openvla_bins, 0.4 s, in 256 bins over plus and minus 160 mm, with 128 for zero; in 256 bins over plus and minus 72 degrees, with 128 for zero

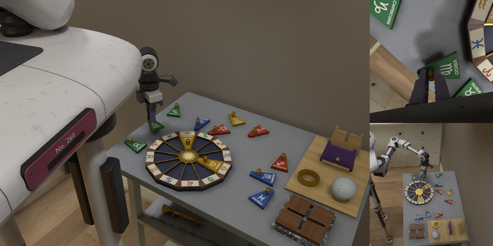R -119 -20 1227, 0 82 57, 47 50 -73, 11. Base. Camera 1609, 1 -82 -57

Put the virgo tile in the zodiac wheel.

157 134 85 128 127 128 1 128 128 128
